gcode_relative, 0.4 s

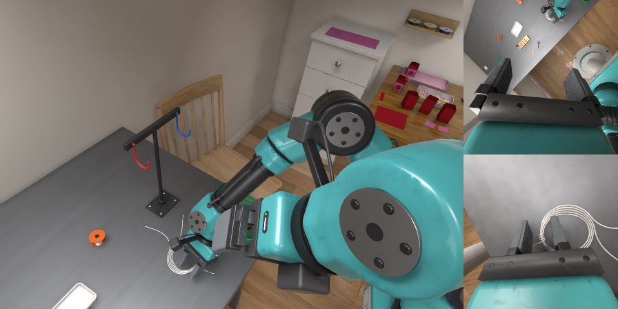R 642 -87 23, 24 49 -84, 90 -45 -1, 35. L 471 92 536, 44 -25 -86, -88 -32 -35, 94. Camera 473 289 849, 17 -71 -69, -95 -31 9

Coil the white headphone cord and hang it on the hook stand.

T1 G91 G1 X-0.2 Y0.3 Z-2.7
